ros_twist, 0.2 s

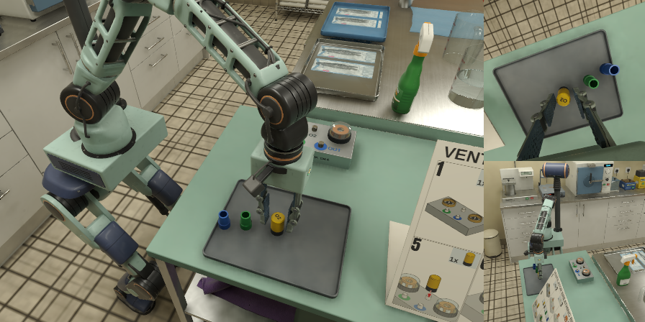R 566 -75 907, 0 -1 -100, -100 -4 0, 42. Base. Camera 691 -461 1452, -34 64 -69, 90 44 -3

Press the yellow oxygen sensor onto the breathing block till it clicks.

twist: {linear: {x: 0.001, y: -0.006, z: -0.002}, angular: {x: -0.01, y: 0.01, z: 0.00}}
gripper: {position: 0.002}
cmd_vel: {linear: {x: 0.000, y: 0.000}, angular: {z: 0.00}}
